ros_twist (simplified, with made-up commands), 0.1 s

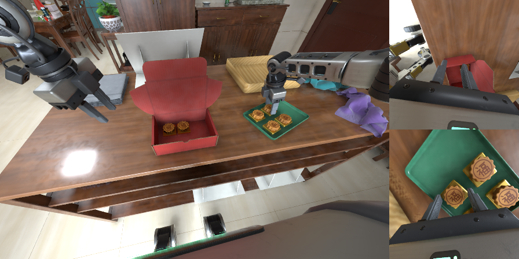R 511 -466 32, -6 -27 -96, -97 23 0, 62. L 421 168 197, 8 -18 -98, 92 -36 14, 34. Base. Head -12 50. Camera 115 -15 439, 63 -13 -77, -20 -98 0

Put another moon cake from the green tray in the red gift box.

right_twist: {linear: {x: 0.001, y: 0.007, z: -0.004}, angular: {x: -0.02, y: 0.02, z: 0.00}}
right_gripper: {position: 0.056}
left_twist: {linear: {x: 0.000, y: 0.000, z: 0.000}, angular: {x: 0.00, y: 0.00, z: 0.00}}
left_gripper: {position: 0.034}
cmd_vel: {linear: {x: 0.000, y: 0.000}, angular: {z: 0.00}}
head: {pan: 0.00, tilt: 0.00}
